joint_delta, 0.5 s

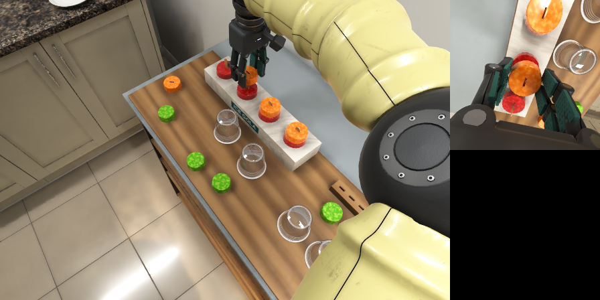R joints 126 12 46 76 -45 -72 -20, 866 -20 1023, 0 -1 -100, -88 48 0, 49. Torso joints 551. Camera 360 -203 1566, 44 23 -87, 41 -91 -3

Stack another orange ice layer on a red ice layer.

R496499496503500508506494
